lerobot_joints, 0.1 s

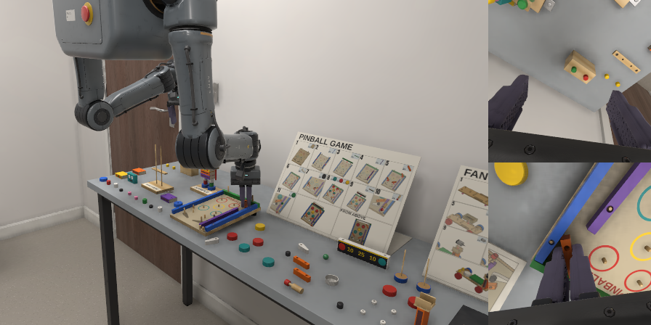R joints -3 7 -24 91 -23 -80 2, 373 -108 46, 7 1 -100, -71 70 -5, 9. L joints -3 4 4 120 4 -104 19, 434 302 251, 22 7 -97, -43 90 -3, 94. Torso joints 616. Base. Camera -486 -938 536, 68 67 -28, 71 -71 3
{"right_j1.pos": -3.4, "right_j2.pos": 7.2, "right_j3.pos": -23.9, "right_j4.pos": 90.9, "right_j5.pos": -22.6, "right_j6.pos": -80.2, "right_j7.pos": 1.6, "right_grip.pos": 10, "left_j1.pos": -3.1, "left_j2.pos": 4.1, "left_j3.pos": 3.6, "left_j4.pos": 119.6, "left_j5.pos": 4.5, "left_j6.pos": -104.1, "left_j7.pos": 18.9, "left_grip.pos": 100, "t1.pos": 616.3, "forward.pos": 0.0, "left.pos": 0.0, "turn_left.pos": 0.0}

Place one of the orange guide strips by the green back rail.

{"right_j1.pos": -3.2, "right_j2.pos": 7.4, "right_j3.pos": -24.2, "right_j4.pos": 90.4, "right_j5.pos": -22.4, "right_j6.pos": -79.8, "right_j7.pos": 1.7, "right_grip.pos": 0, "left_j1.pos": -3.1, "left_j2.pos": 4.1, "left_j3.pos": 3.6, "left_j4.pos": 119.6, "left_j5.pos": 4.5, "left_j6.pos": -104.1, "left_j7.pos": 18.9, "left_grip.pos": 100, "t1.pos": 616.3, "forward.pos": 0.0, "left.pos": 0.0, "turn_left.pos": 0.0}
